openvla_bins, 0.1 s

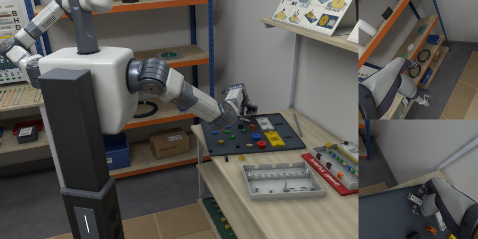R 353 -3 1767, 6 90 44, 67 -36 65, 17, tips 15 24 124, 15 70 125, 6 43 74, -10 40 66, -21 39 59. L -466 -408 1686, 6 90 44, -26 44 -86, 96, tips 15 12 123, 21 -106 124, 4 -106 125, -13 -107 122, -28 -104 102. Base. Camera 814, -6 -90 -44

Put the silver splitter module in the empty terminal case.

128 128 128 128 128 128 30 128 130 128 128 126 128 128 128 128 128 128 128 128 128 128 128 128 128 128 128 128 255 128 128 128 128 128 128 128 128 128 128 128 128 128 128 128 128 128 128
